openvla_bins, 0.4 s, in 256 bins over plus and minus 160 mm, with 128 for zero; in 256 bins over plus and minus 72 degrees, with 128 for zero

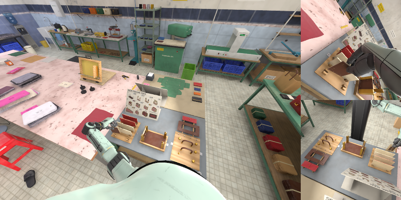R -344 252 927, 27 65 71, 25 -76 60, 0, tips 19 46 149, 32 63 151, 8 67 150, -13 49 71. Base. Head 23 46. Camera 1009, 0 -70 -72

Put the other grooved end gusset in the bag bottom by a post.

166 114 105 128 117 118 1 128 128 128 128 128 128 128 128 128 128 129 125 128 128 128 128 128
